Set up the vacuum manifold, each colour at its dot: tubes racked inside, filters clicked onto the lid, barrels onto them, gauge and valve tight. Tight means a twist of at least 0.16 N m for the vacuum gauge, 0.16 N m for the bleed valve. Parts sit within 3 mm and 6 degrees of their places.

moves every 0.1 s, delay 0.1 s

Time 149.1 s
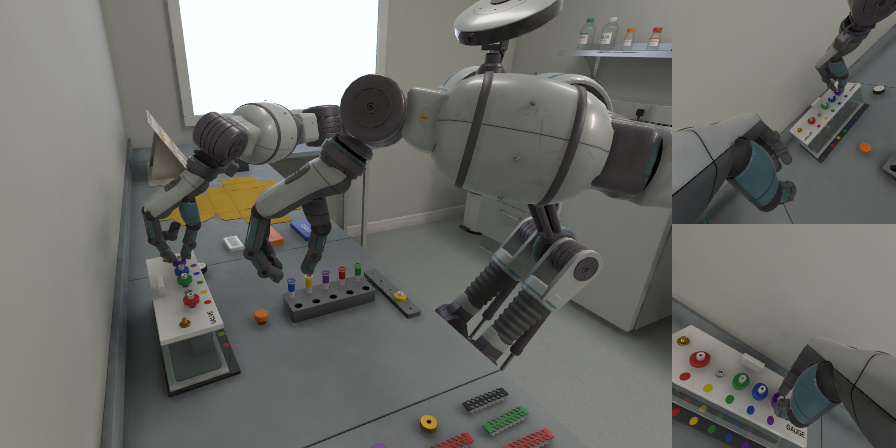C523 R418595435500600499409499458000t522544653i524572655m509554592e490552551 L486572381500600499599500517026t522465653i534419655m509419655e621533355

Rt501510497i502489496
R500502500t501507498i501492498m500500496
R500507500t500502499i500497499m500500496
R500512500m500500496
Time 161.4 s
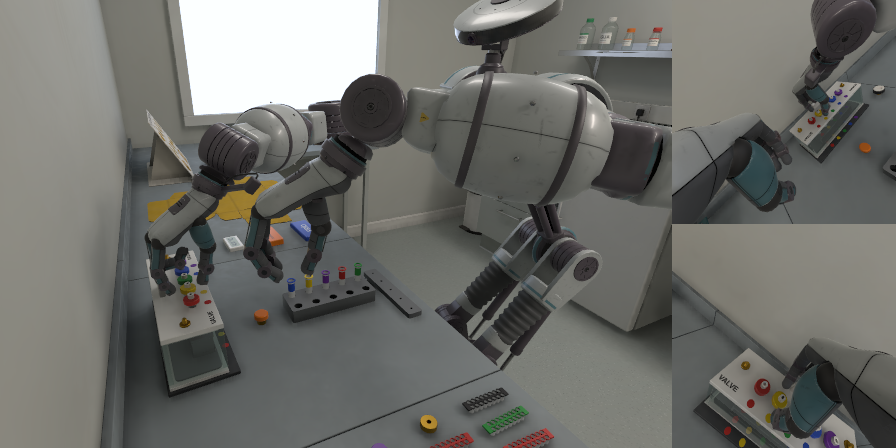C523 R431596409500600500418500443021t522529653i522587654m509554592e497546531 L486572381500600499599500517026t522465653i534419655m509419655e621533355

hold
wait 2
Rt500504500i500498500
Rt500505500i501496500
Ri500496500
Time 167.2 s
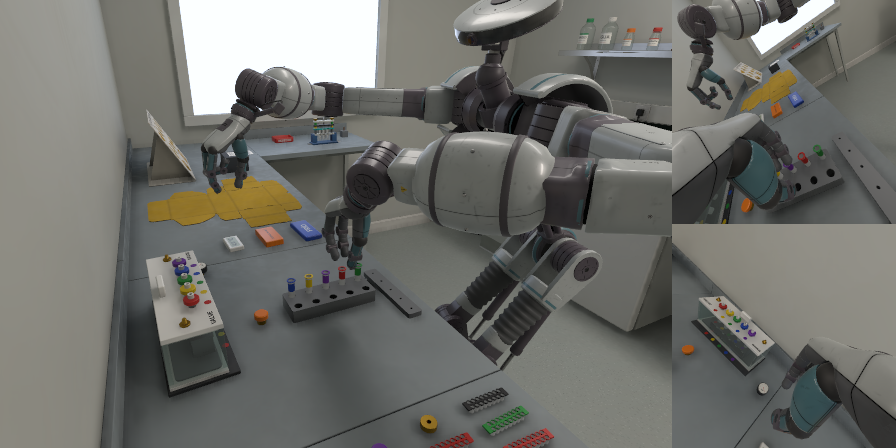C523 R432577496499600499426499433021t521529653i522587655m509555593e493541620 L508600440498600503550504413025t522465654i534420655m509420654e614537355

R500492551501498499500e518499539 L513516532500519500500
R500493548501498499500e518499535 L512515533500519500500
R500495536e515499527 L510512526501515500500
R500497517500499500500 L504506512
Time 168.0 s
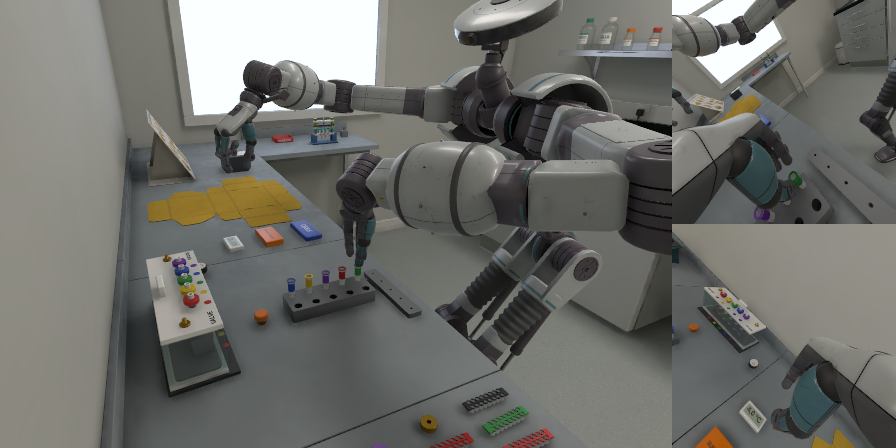C523 R432573522499600500429499430021t521529653i522587655m509555593e503540640 L514608457498600505518505402025t522465654i534420655m509420654e600536357

L502513501
L503519500499500499500
L502521499
L500517499
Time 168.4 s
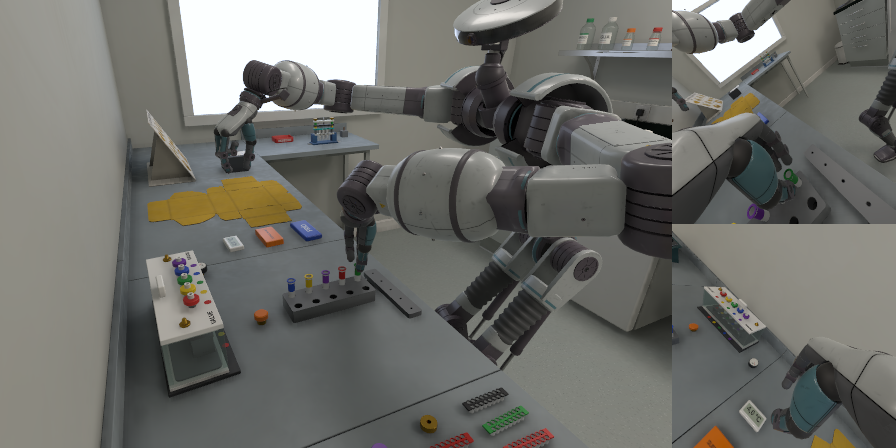C523 R432573523500600500429499430021t521529653i522587655m509555593e503540640 L515612458499600505518505402025t522465654i534420655m509420654e600538358

L500508500
hold
hold
L500500500
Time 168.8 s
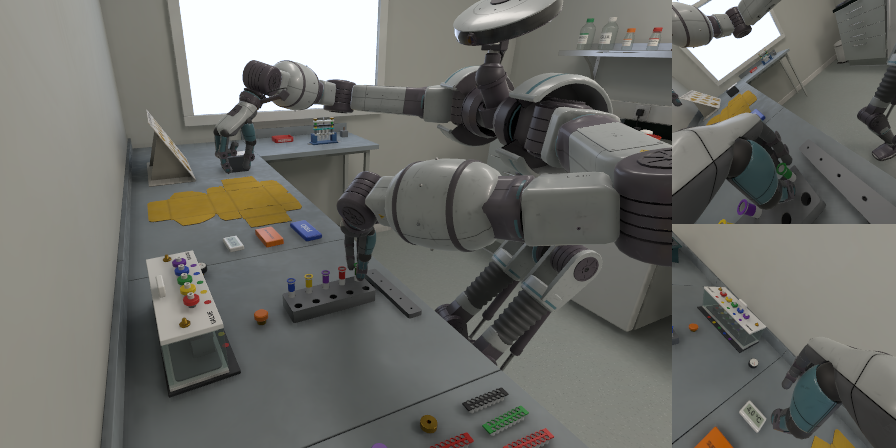C523 R431573522500600500429499430021t521529653i522587655m509555593e503540640 L515617458499600504518504402025t522465654i534420655m509420654e599539358

hold
hold
L499500500
L499500501
hold
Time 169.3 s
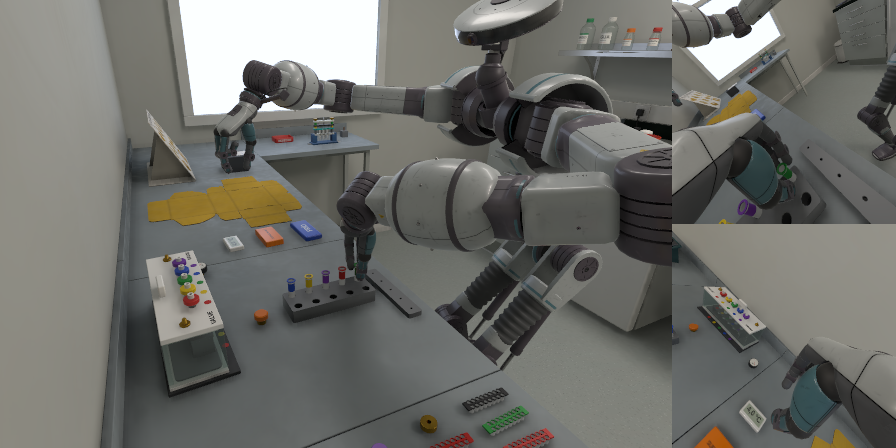C523 R431573522500600500429499430021t521529653i522587655m509555593e503540640 L514617458499600504518504402025t522465654i534420655m509420654e599539358

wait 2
Lt500495500i500504500m500503500
Lt500493500i500505500m500505500
Li500506500
Lt500494500i500506500m500505500
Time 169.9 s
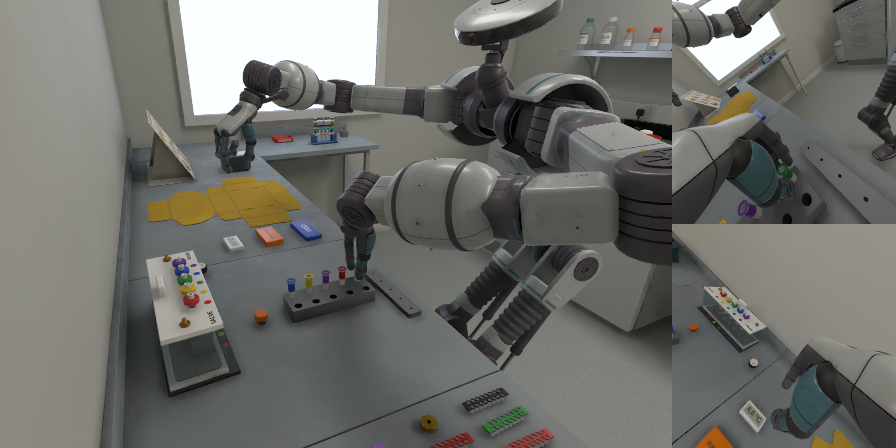C523 R432573522500600500429499430021t521529653i522587655m509555593e503540640 L514617458499600504518504402018t522461654i534423655m509422654e598539358

Lt500494500i500506500m500505500
Lt500494500i500506500m500505500
Lt500499499i500501499m500505500
Lt500497499i500502499m500501500
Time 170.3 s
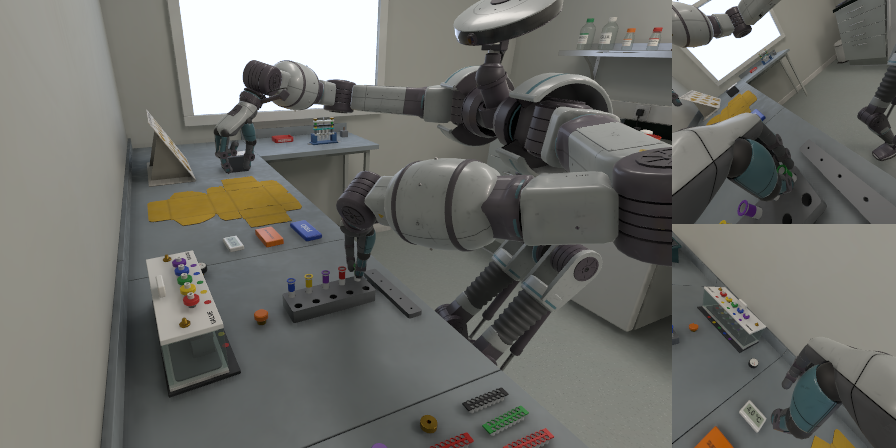C523 R431573522500600500429499430021t521529653i522587655m509555593e503540640 L514617458499600504518504402007t522456654i534429655m509428655e598539358

Lt500492498i499504499m500502499
Lt501487497i499506499m500503498
L500498500t501490497
L500494500t501490497i499506498m499504498
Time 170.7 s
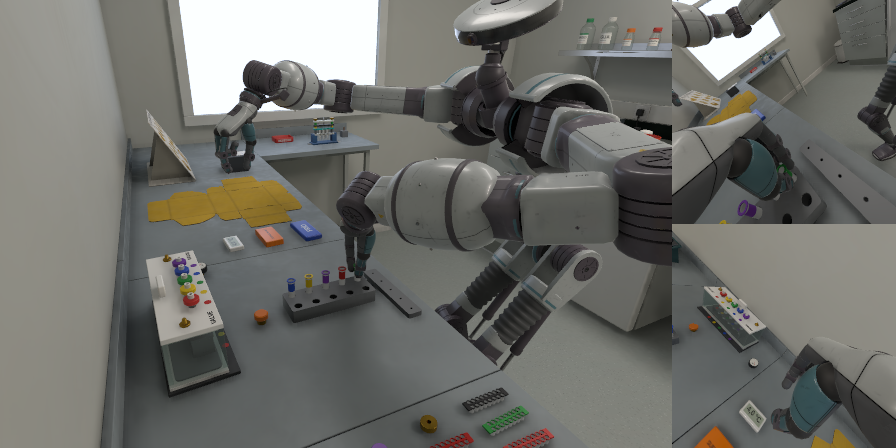C523 R431573522500600500429499430021t521529653i522587655m509555593e503540640 L514617458499600504518504402004t521454654i534429655m509429655e598539358

L500487500t501491497
L500480500
L499478500e503491499
L499481500
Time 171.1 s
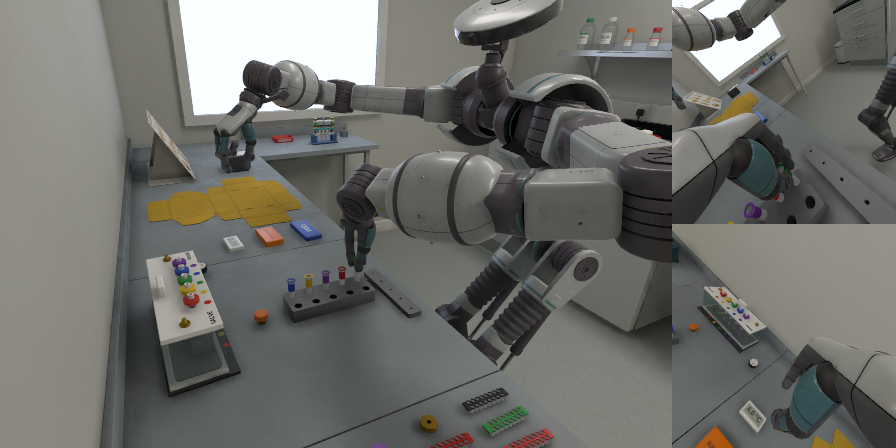C523 R431573522500600500429499430021t521529653i522587655m509555593e503540640 L514612458499600504518504402003t521453653i534430655m509429654e599538358

L500488500
hold
hold
Lt501491497i498506498m500505498
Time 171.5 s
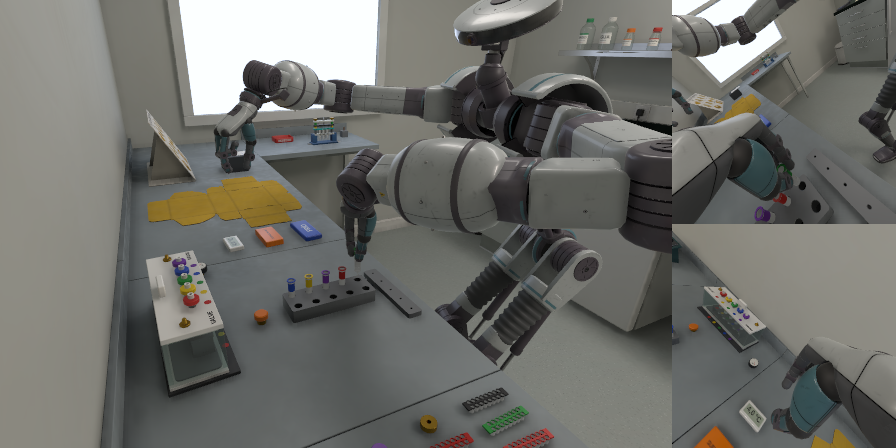C523 R431573522500600500429499430021t521529653i522587655m509555593e503540640 L514606458499600504518504402003t521453653i534430655m508429654e600536357

Lt501490497
L498492499
L494479498
L488473495500499500500
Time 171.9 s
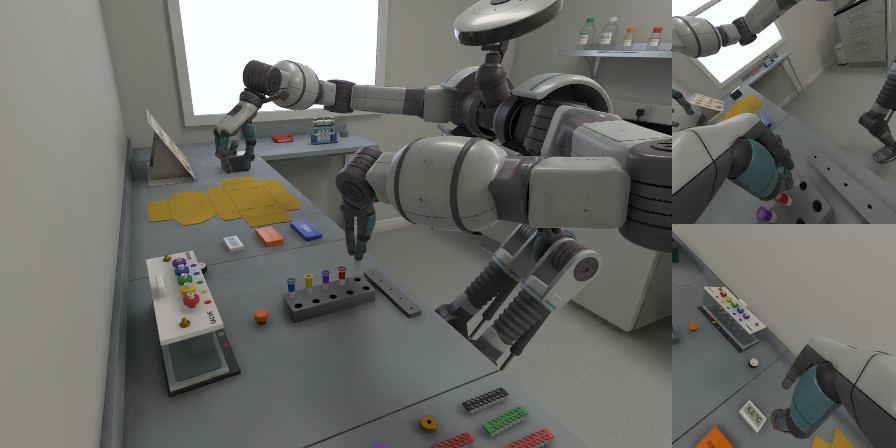C523 R431573522500600500429499430021t521529653i522587655m509555593e503540640 L514604457499600504518504402003t521453653i534430655m509429654e600536357

L481477491500497500500
L472485487499495500500e490492502
L464490484499494499500e484491504
L458490481499493499500e481492505
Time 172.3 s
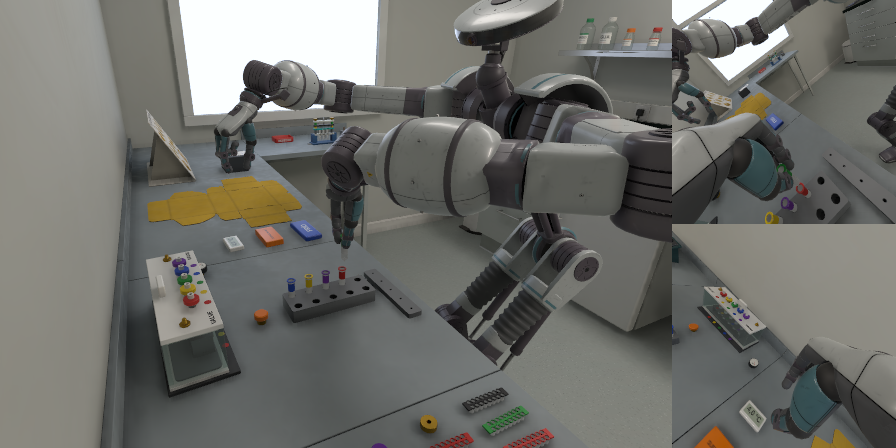C523 R432573522499600500429499430021t521529653i522587655m509555593e503540640 L505595453499600504523504403003t521453653i534430655m509429654e598533358

L454490479498492500500e479492506
L454491479498492500500t501489497i499507498
L453490479498492501500t501488496i499508497m500506497
L453490478498492501500e476492508
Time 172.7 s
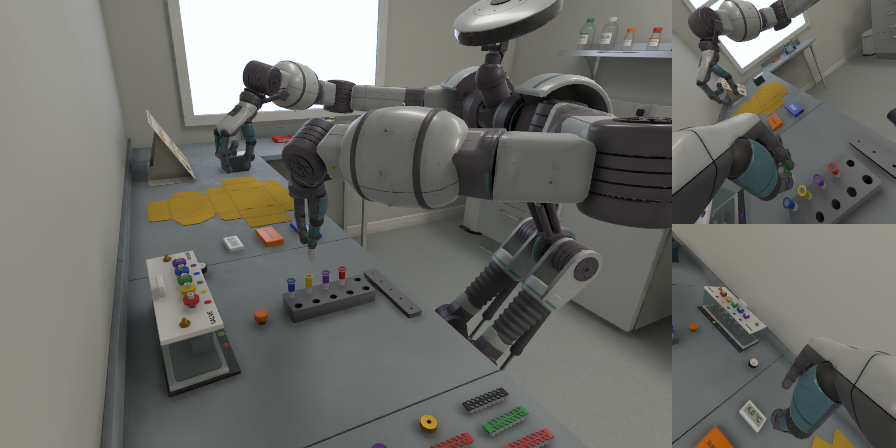C523 R431573522499600500429499430021t521529653i522587655m509555593e503540640 L486591444500600502533502406003t521453653i534430655m509429654e588530361

L453490478498492500500t502488496
L453489479498492500500
L453491479498492501500e474494511
L453490478497492501500e474492513
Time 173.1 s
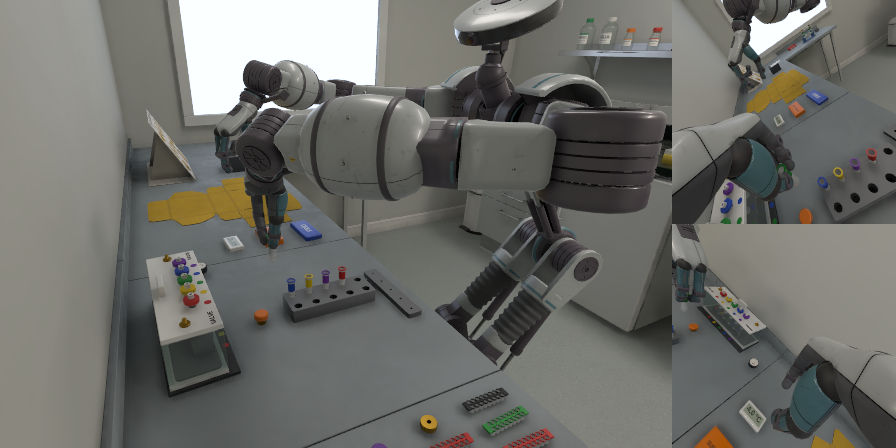C523 R432573522499600500429499430021t521529653i522587655m509555593e503540640 L466587435501600500544500410002t521453653i535431655m509430654e578528365

L453490478497492501500e472492515
L453489479498492501500e471493516
L453489479498492501500e471495517
L454490479498492500500e470495520
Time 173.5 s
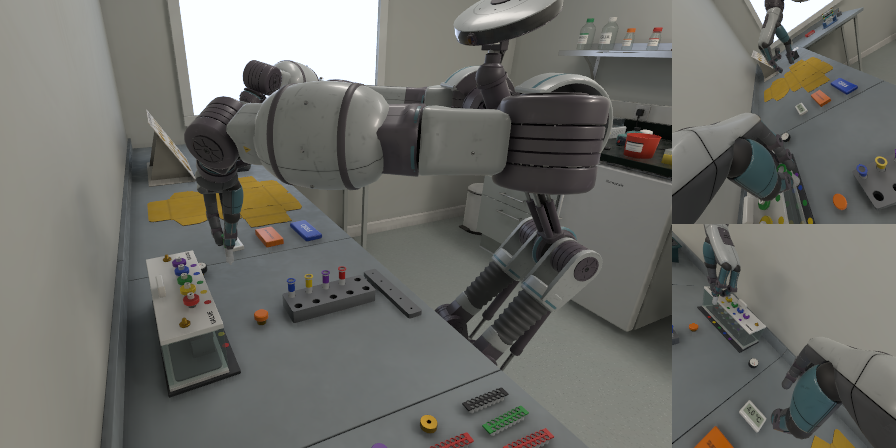C523 R431573522499600500429499430021t521529653i522587655m509555593e503540640 L446582426501600498554498416002t521453653i535431655m509430654e566525371

L455491479497492500500e470495521
L462494482497493501500e474496519
L474502488498495501500e483500513
L486507493
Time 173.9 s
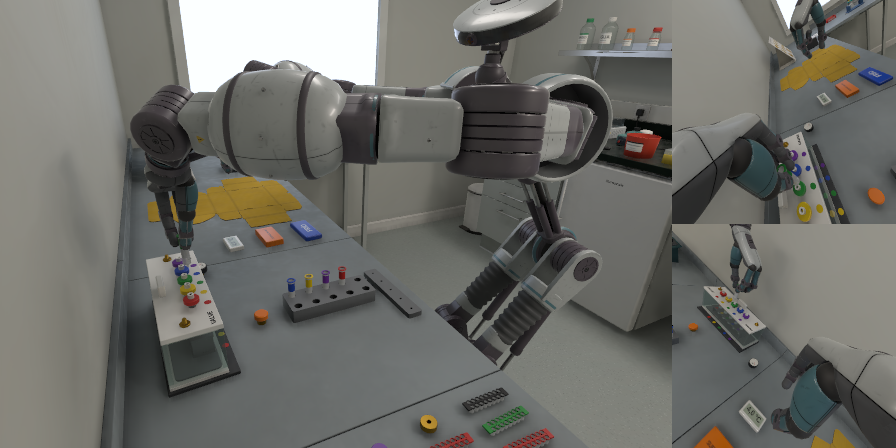C523 R431573522500600500429499430021t521529653i522587655m509555593e503540640 L429579418502600496562496422002t521453653i535431655m509430654e553523380

hold
L499501499
hold
hold
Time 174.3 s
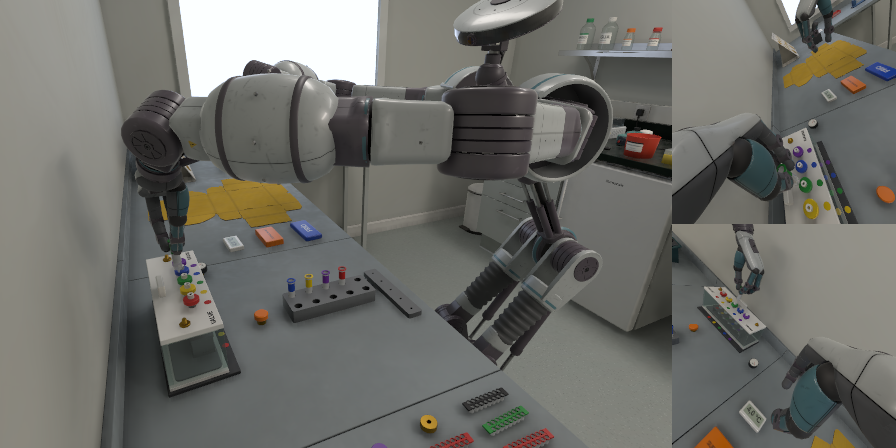C523 R432573522499600500429499430021t521529653i522587655m509555593e503540640 L427581416501600496563496423002t521453653i535431655m509430654e550524382

hold
L504502502499500500500
L508503503
L506503502
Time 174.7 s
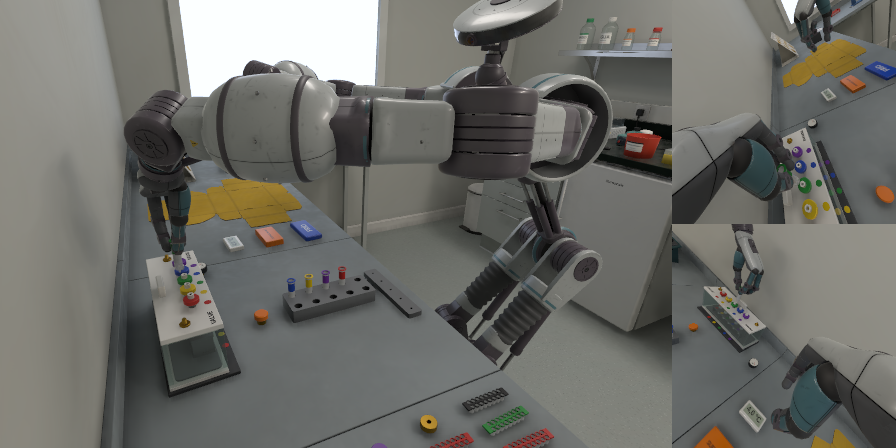C523 R431573522500600500429499430021t521529653i522587655m509555593e503540640 L428581417501600495563495423002t521453653i535431655m509430654e551524382

L501503500
L499503501
L499503501
hold
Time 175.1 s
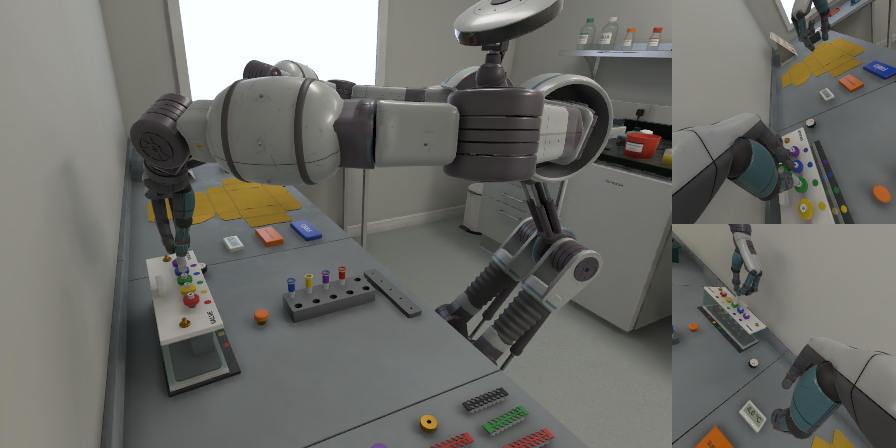C523 R432573522500600500429499430021t521529653i522587655m509555593e503540640 L428582418501600495563495423002t521453653i535431655m509430654e552524381

hold
hold
Lt501494498i499504499m500503499
Lt500499500i500501500m500501500
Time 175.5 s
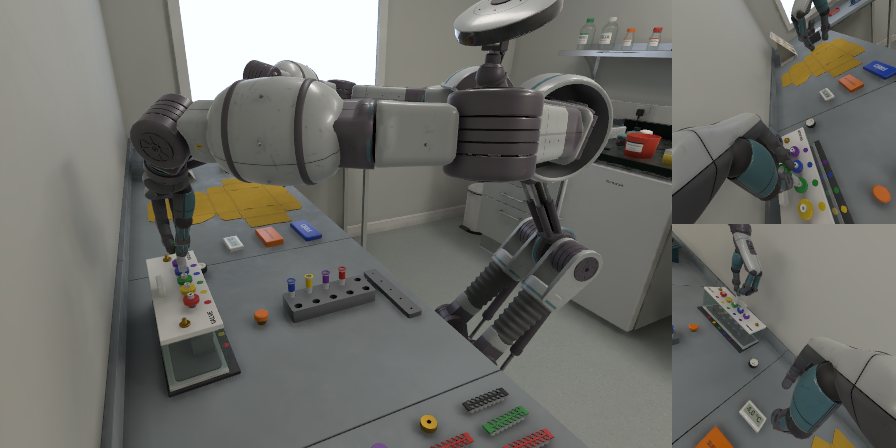C523 R432573522499600500429499430021t521529653i522587655m509555593e503540640 L428582417501600495563495423002t521453653i535431655m509430654e552524381

Lt500501500i500499500m500499500
hold
Lt500500499i500499500m500499500
Lt500501500i500499500m500498500
Lt500505500i500494500m500494500
Lt500509500i500490499m500490500
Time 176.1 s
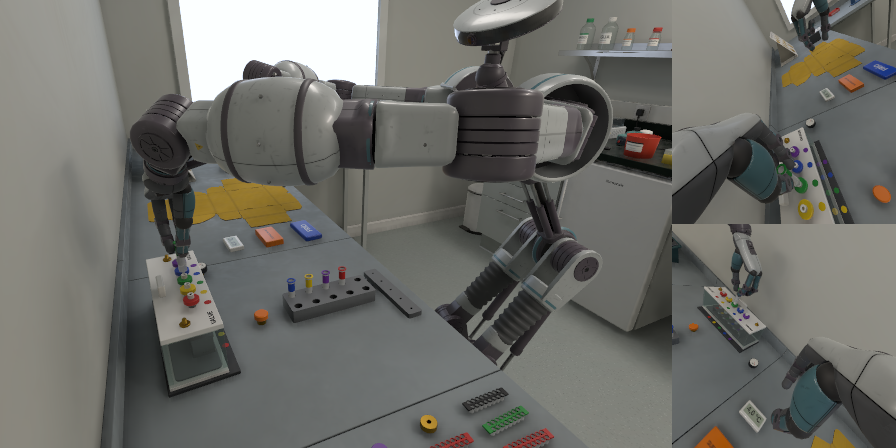C523 R432573522500600500429499430021t521529653i522587655m509555593e503540640 L428583418501600495563495423007t521456653i535429655m509428654e552524381

Lt500507500i500490499m500490500
Lt500503500i498492499m500492500
Li499498500m500498500
Li499502501m500503501
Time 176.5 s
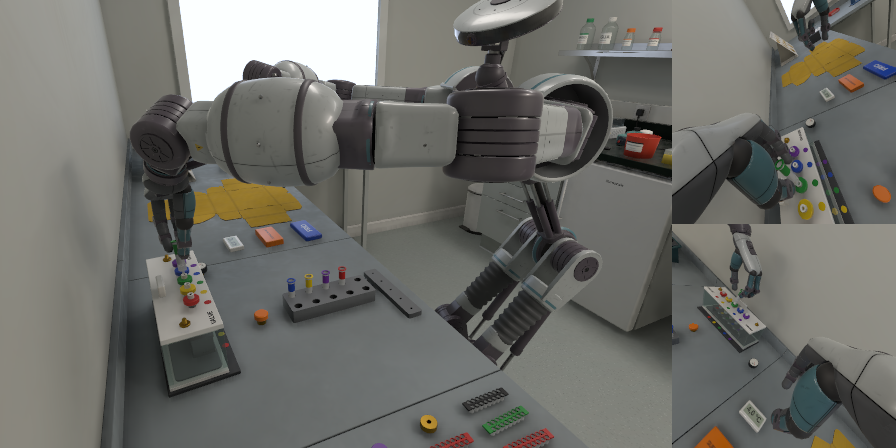C523 R431573522500600500429499430021t521529653i522587655m509555593e503540640 L428583417501600495563495423026t521463653i534418654m509416654e552524381

Lm500505501
Li500503500m500504500
hold
Li500501500
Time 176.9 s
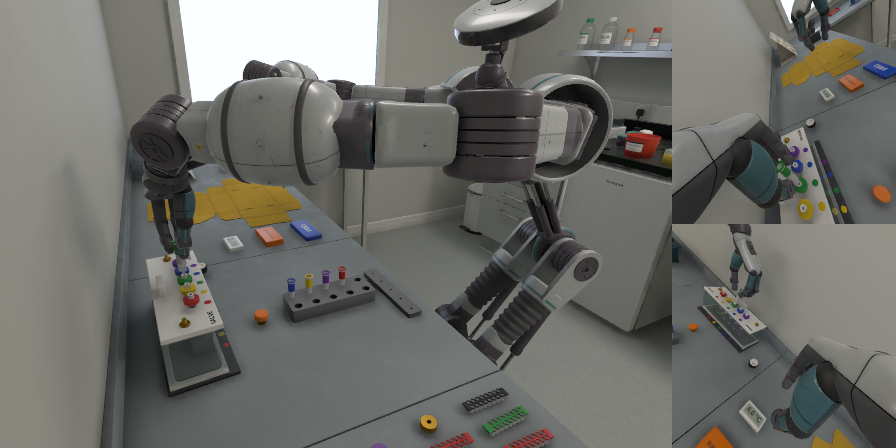C523 R431573522500600500429499430021t521529653i522587655m509555593e503540640 L428583417501600495563495423021t521463653i534421654m509421655e552524381

hold
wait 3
L500499500
hold
hold
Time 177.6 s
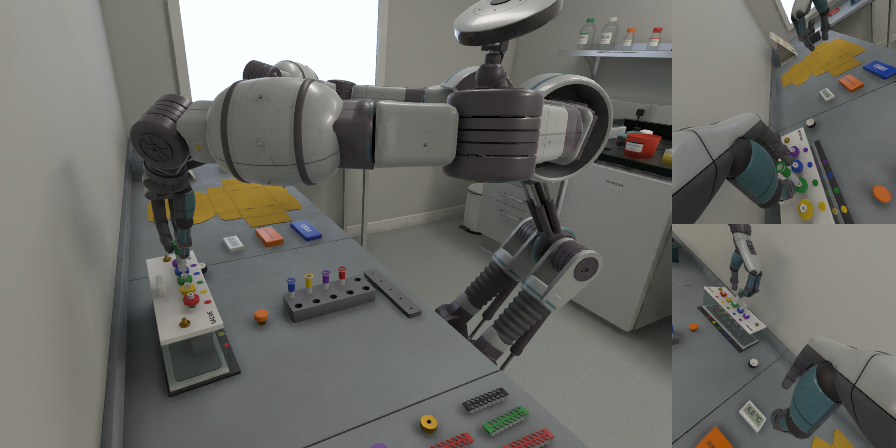C523 R431573522500600500429499430021t521529653i522587655m509555593e503540640 L428582417501600495563495423021t521463653i534421655m509421654e552524381

hold
L500499500
L500497500501500500500
L500495500502500500500
L501495500
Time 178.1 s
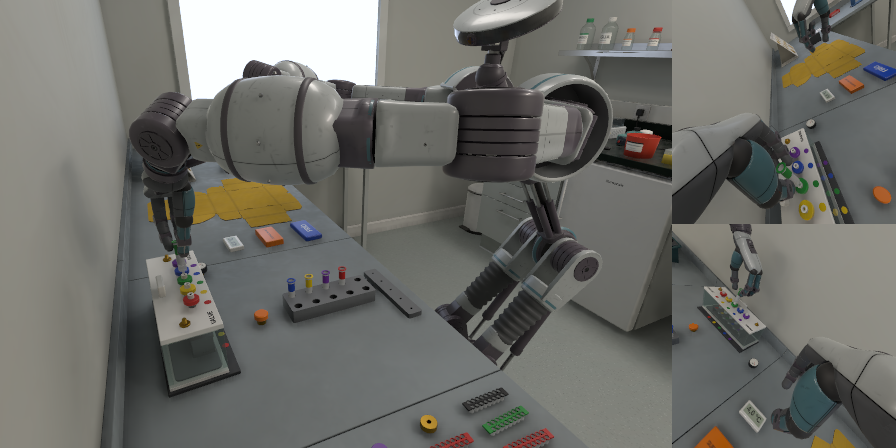C523 R431573522500600500429499430021t521529653i522587655m509555593e503540640 L428581418501600496563496423021t521463653i534421655m509421654e552524381

L501494500502500501500
L500493500
L500494500502500500500
L500495500
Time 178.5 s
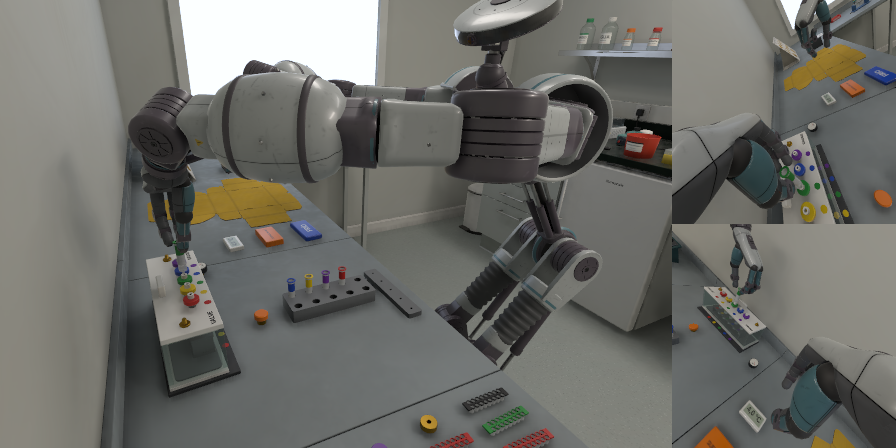C523 R432573522500600500429499430021t521529653i522587655m509555593e503540640 L429579418500600498563498423021t521463653i534421655m509421654e553524380

hold
hold
hold
Lt500496500i500504500m500503500
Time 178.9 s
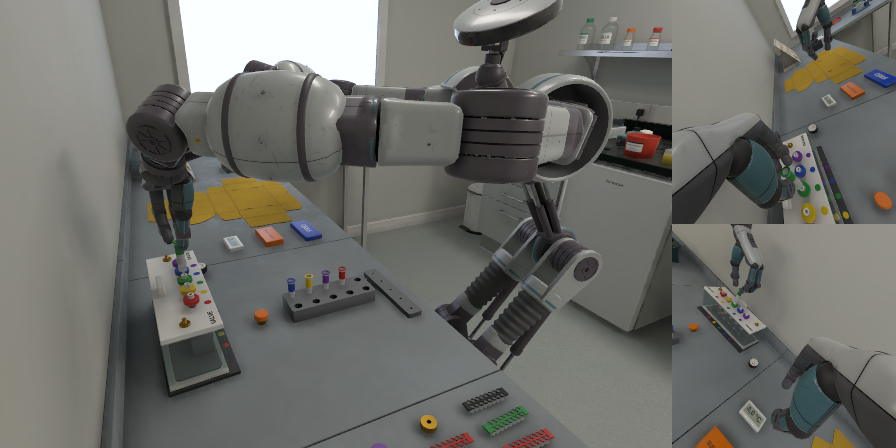C523 R431573522500600500429499430021t521529653i522587655m509555593e503540640 L429578418501600499563499423021t521463653i534421655m509421654e552524380

Lt500495500i500505500m500505500
Lt500495500i500505500
Lt500495500i500505500m500505500
Lt500499500i500501500m500501500
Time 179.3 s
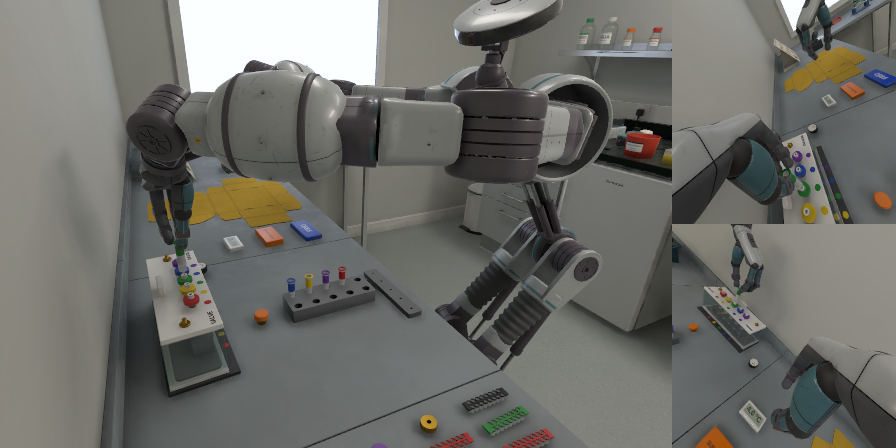C523 R431573522500600500429499430021t521529653i522587655m509555593e503540640 L429578418501600499563499423012t521458653i534426655m509426654e552524380

Lt501494498i500503499m500502499
hold
Lt500493498i499504499m500503499
Lt500496499m500503499
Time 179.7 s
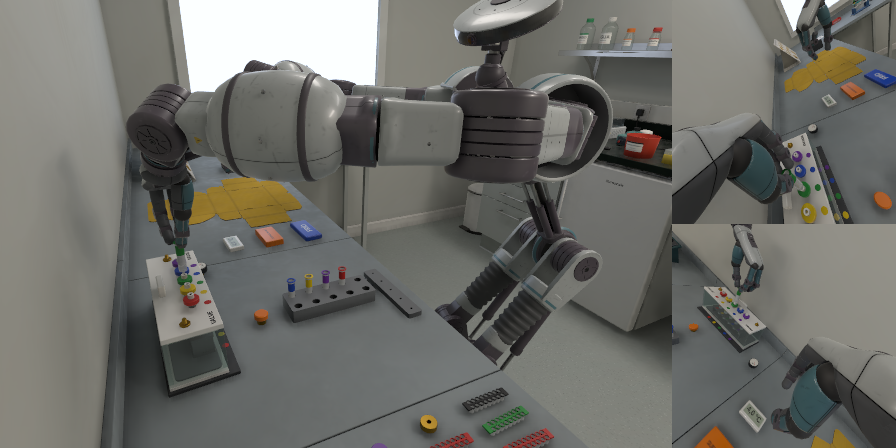C523 R432573522500600500429499430021t521529653i522587655m509555593e503540640 L429578418501600499563499423007t522455652i534428654m509427654e552524380

hold
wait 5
Li500501500m500501500
Lt500502500i500497500m500497500
Lt500507501i500493500m500494501
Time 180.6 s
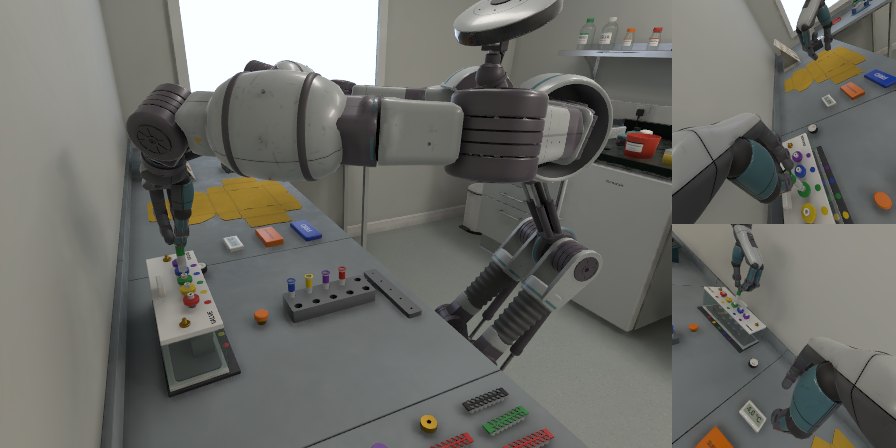C523 R432573522500600500429499430021t521529653i522587655m509555593e503540640 L429578418501600499563499423004t521454652i533430654m509429654e552524380

Lt500509501i500493500m500493501
Li501493500m500494501
Li501497500m500496500
Li500499500m500497500
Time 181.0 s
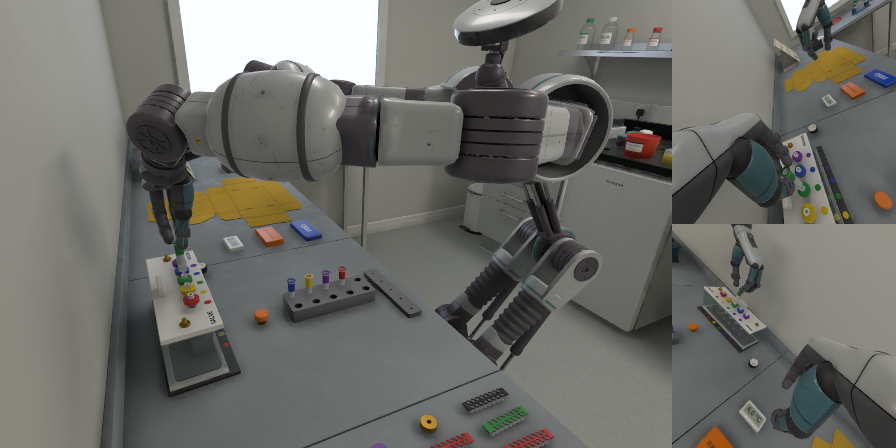C523 R431573522500600500429499430021t521529653i522587655m509555593e503540640 L429578418501600499563499423019t521462653i533422654m509422654e552524380

hold
Lm500500501
Lm500501500
Lm500502500
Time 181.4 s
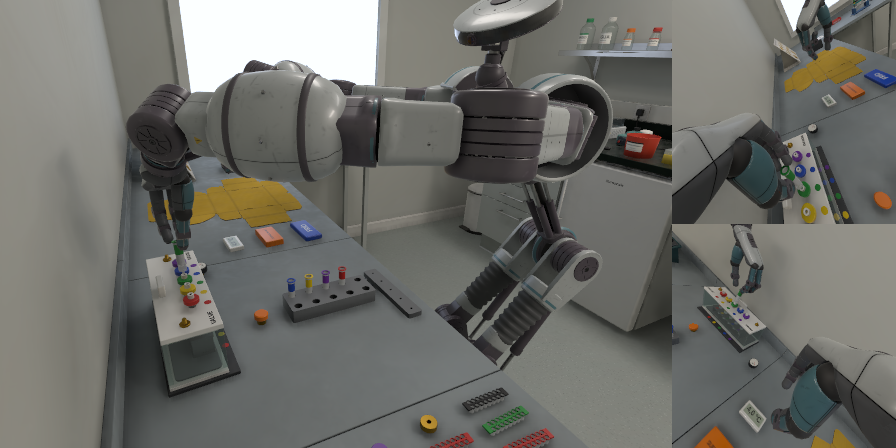C523 R432573522500600500429499430021t521529653i522587655m509555593e503540640 L429578418501600499563499423022t521463653i534421654m509419655e552524380

hold
hold
Lm500501500
hold
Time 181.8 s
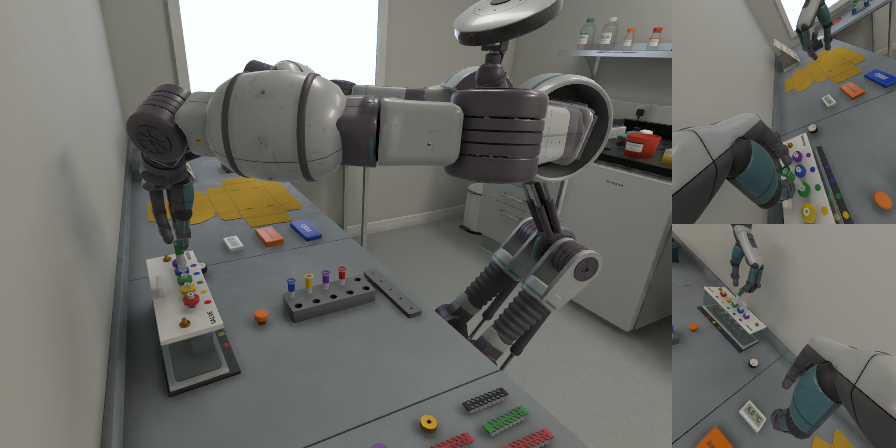C523 R432573522500600500429499430021t521529653i522587655m509555593e503540640 L429578418501600499563499423021t521463653i533421654m509421654e552524380

L500500500
L500499500
hold
Lm500499500
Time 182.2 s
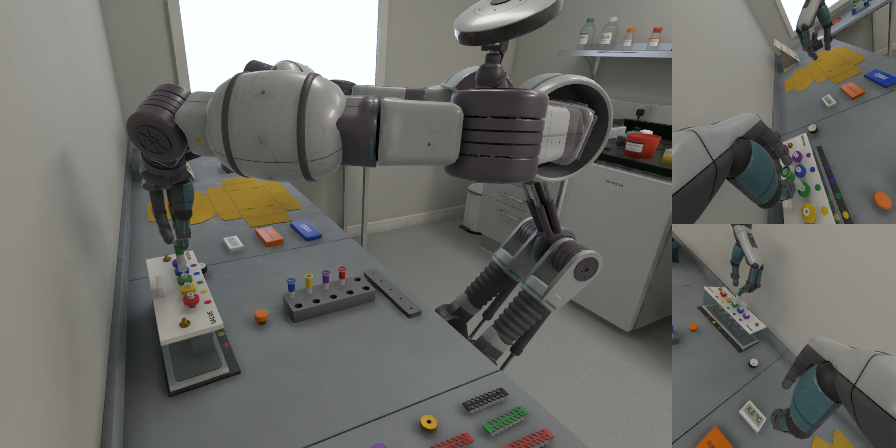C523 R431573522500600500429499430021t521529653i522587655m509555593e503540640 L429578418501600499563499423021t521463653i533421654m509422654e552524380

hold
hold
hold
Lt500496500i500503500m500504500
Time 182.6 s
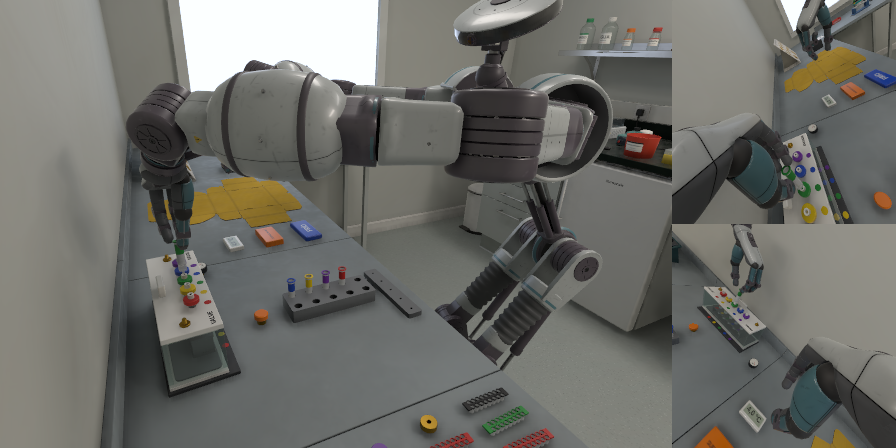C523 R431573522500600500429499430021t521529653i522587655m509555593e503540640 L429578418501600499563499423021t521463653i533421654m509421654e552524380

Lt500495500i500504500m500505500
Lt500495500i500504500m500505500
Lt500495500i500504500m500505500
L500500500t500496500i500504500m500504500
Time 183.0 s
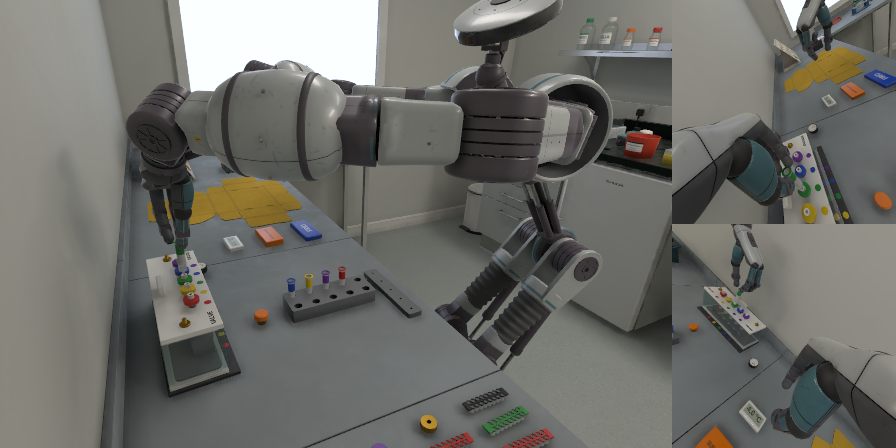C523 R432573522500600500429499430021t521529653i522587655m509555593e503540640 L429578418501600499563499423013t522458653i533424654m509426654e552524380

Li500504500
Lt500495498i500502499m500503499
Lt501488496i499505498m500506497
Lt501492498i499503499m500504499
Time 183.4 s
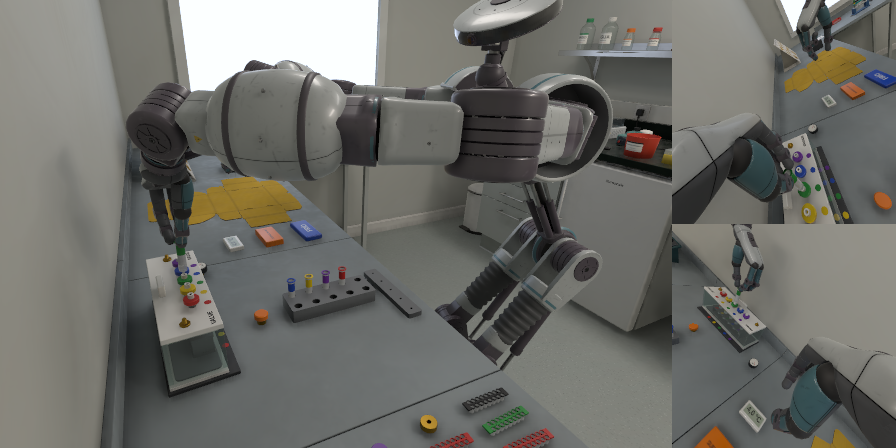C523 R432573522500600500429499430021t521529653i522587655m509555593e503540640 L429578418501600499563499423005t522454653i534429654m509430654e552524380

Lt500498500i500501500m500501500
Lt500501500
Lt499507502i501499501m500497501
Lt499508502
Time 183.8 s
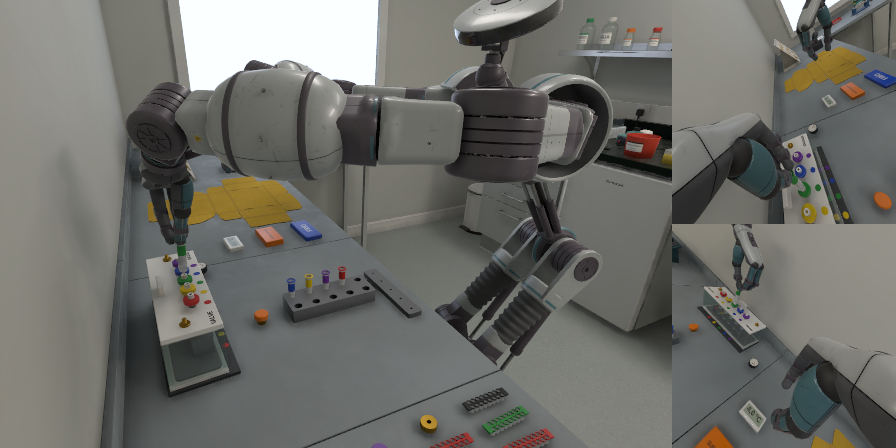C523 R432573522500600500429499430021t521529653i522587655m509555593e503540640 L429577418501600499563499423000t522448651i533431654m509433653e552524380

Lt499508503
Lt499506502
Lt500504501
hold
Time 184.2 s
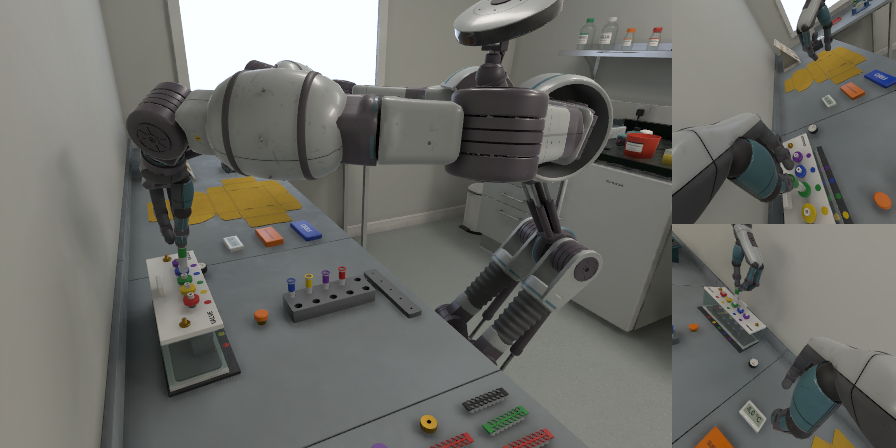C523 R432573522499600500429499430021t521529653i522587655m509555593e503540640 L429577418501600499563499423006t521457654i534430654m509430654e552524380

Lt501500500
Lt501498500
hold
L498501501498500499500t501497499
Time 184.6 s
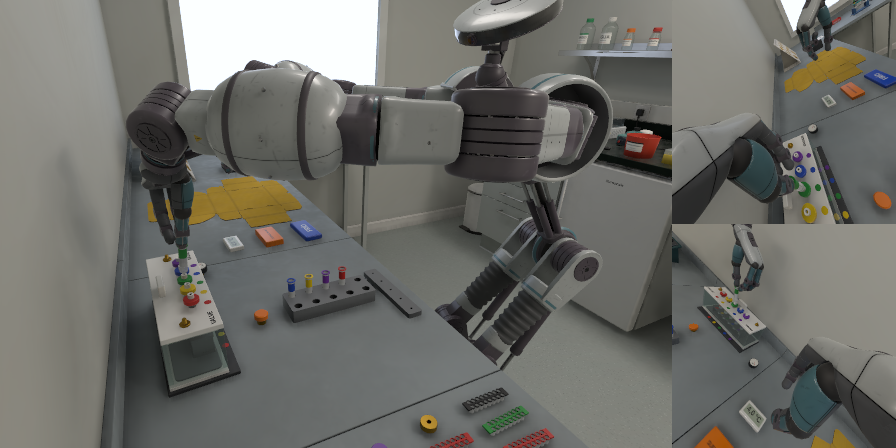C523 R432573522500600500429499430021t521529653i522587655m509555593e503540640 L429577418501600499563499423008t521458654i534430654m509430654e552524380

L497502503496500497500t501497499e492493507
L495502504495500496500
L495502504495500496500
L496502504495500496500t500499500
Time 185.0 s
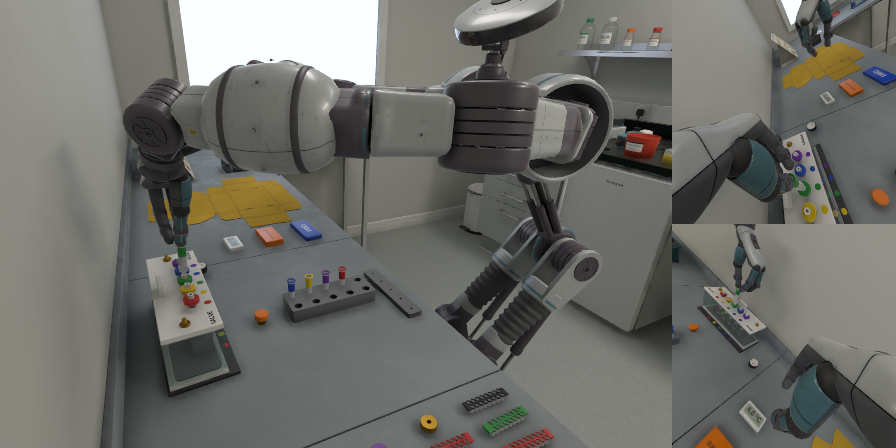C523 R432573522499600500429499430021t521529653i522587655m509555593e503540640 L428577418504600494563493423004t522455653i534430654m509430654e549522383

L497502502495499496500
hold
hold
hold
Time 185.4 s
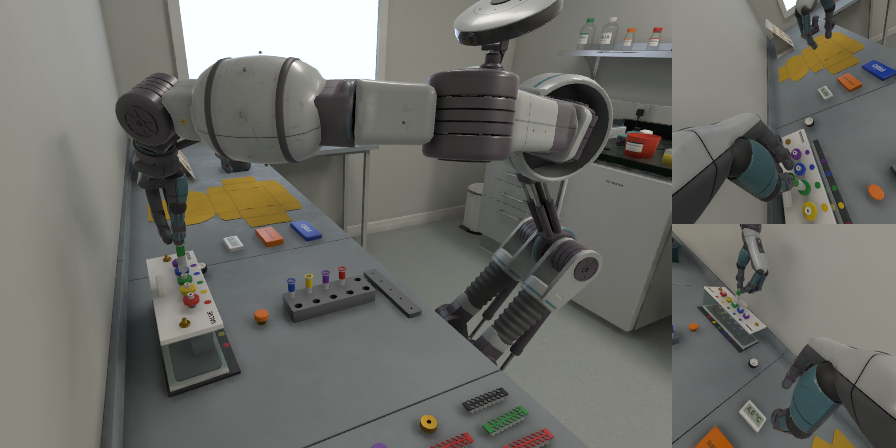C523 R432573522500600500429499430021t521529653i522587655m509555593e503540640 L427578419509599488563485424003t522454653i534430654m509430654e546520387

L500504499
L499506499
L499508499
L500509499t500501500
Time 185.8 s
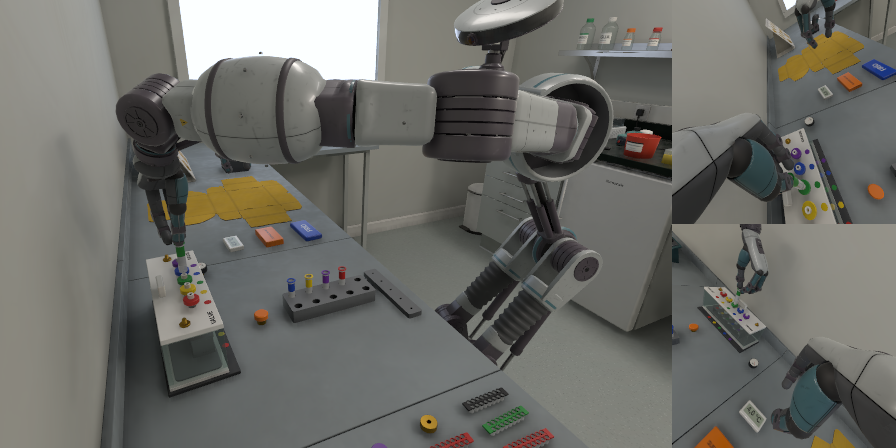C523 R432573522499600500429499430021t521529653i522587655m509555593e503540640 L427578419509599488563485424003t521453653i534430654m509430654e545520387

L500509499
hold
hold
L499511498t501501501
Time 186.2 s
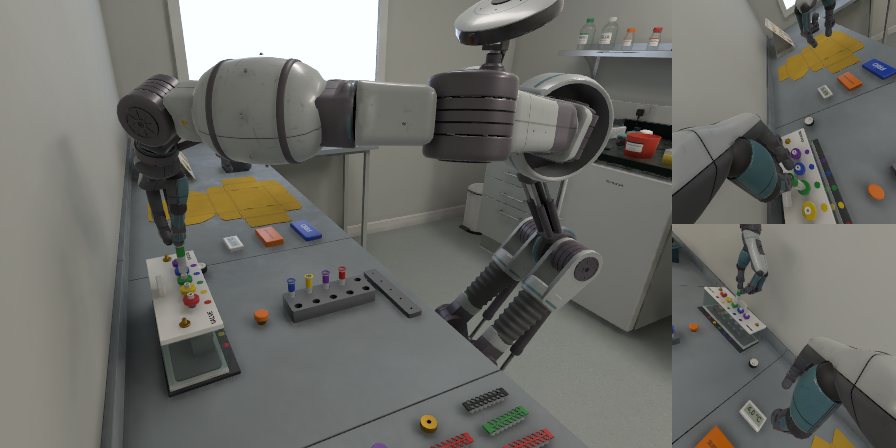C523 R432573523499600500429499430021t521529653i522587655m509555593e503540640 L427578419509599488563485424003t521454653i534430654m509430654e545520387

L499513498e501504498
L499515498t502501501e501504498
L499516498e501504498
L499516498501501500500
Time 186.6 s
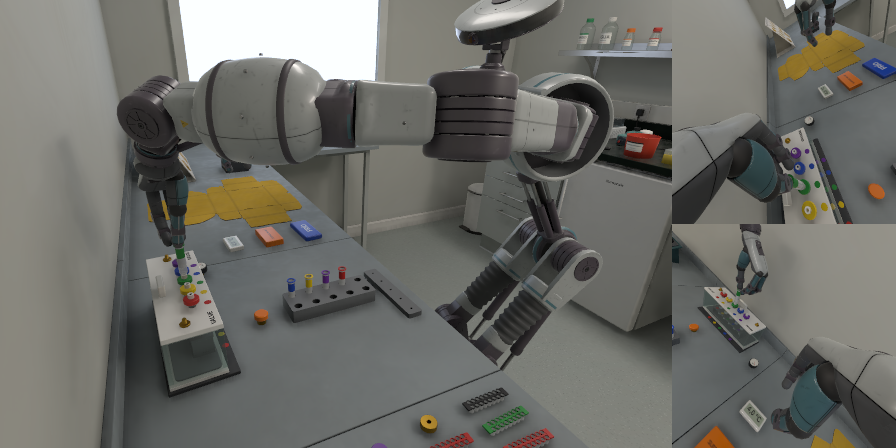C523 R432572523499600500429499430021t521529653i522587655m509555593e503540640 L427579419509599488563485424005t520455653i534430654m509430654e545520387

hold
Lt503498500
hold
Lt504497499
L500510498
L500506498
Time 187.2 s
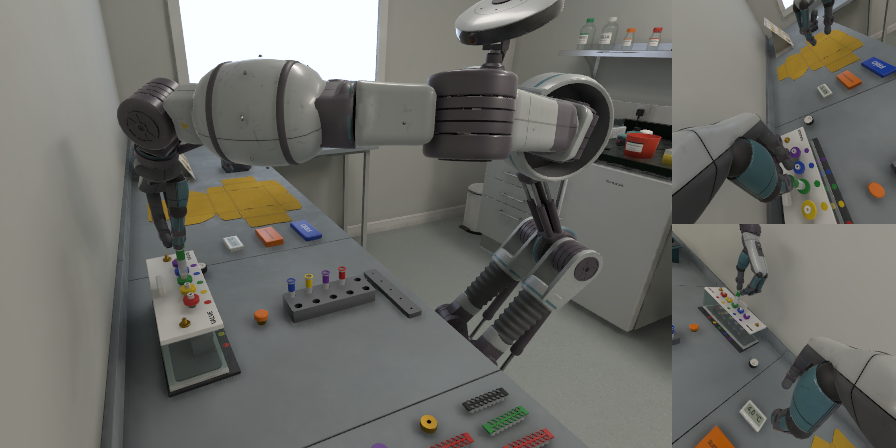C523 R432572523499600500429499430021t521529653i522587655m509555593e503540640 L427580419509599487563485424005t520456653i534430654m509430654e545520387

L500503499t504497500
L500500499
L501500500
Lt502498500
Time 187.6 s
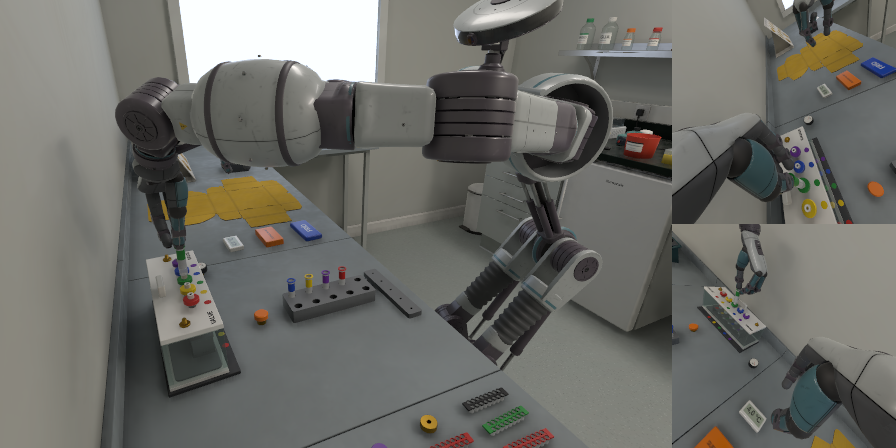C523 R431573522500600500429499430021t521529653i522587655m509555593e503540640 L427579418509599488563485424004t523454653i534430654m509430654e546520386

hold
Lt501499500
Ri500501500
Rt500495501i501507501m499500505 Lt500499500
Rt500482502i500520502m499502523 L500501500
